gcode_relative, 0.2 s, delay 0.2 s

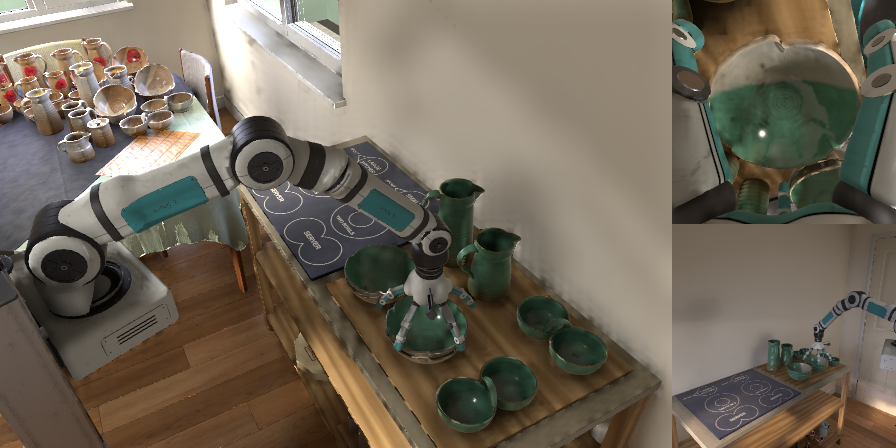R 640 -307 933, 0 0 -100, 18 98 0, 158, tips 0 -113 130, 108 -35 132, 66 91 132, -66 91 132, -108 -35 132. Base. Camera -68 -848 1900, 51 60 -61, 73 -68 -6

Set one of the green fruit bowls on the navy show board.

G91 G1 X-0.4 Y0.0 Z-8.5
M100 (thumb) 0.0 5.0 3.0
M100 (index) -6.8 2.1 4.2
M100 (middle) -4.1 -5.7 4.1
M100 (ring) 4.1 -5.7 4.1
M100 (little) 6.8 2.1 4.2
